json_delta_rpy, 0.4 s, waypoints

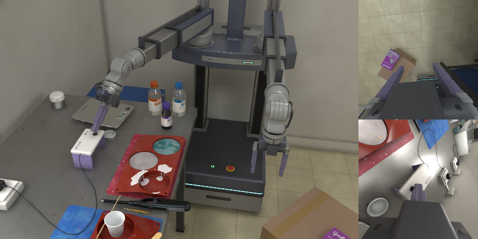R 767 -434 862, 67 -25 -70, 48 -58 66, 0. L 793 170 790, 0 0 -100, 0 -100 0, 80. Camera 1741 51 1616, -81 -15 -56, -19 98 0

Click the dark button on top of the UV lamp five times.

{"right": {"position": {"x": -2.2, "y": 0.5, "z": -12.5}, "rotation": {"roll": 1.5, "pitch": 4.5, "yaw": 0.1}}, "left": {"position": {"x": 0.0, "y": 0.0, "z": -0.1}}}
